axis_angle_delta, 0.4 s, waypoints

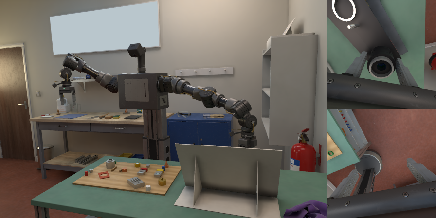R 454 -365 390, 0 0 -100, 0 -100 0, 110. L 314 826 97, 0 0 -100, -96 30 0, 63. Base. Camera 1616 1050 557, -87 -48 -14, -48 88 -4

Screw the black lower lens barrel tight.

right position: 0.0 0.0 0.0
left position: 0.1 0.0 0.0; rotation: 0.00 -0.01 1.00 36.8; gripper: 2.3
base: 0.0 0.0 0.0
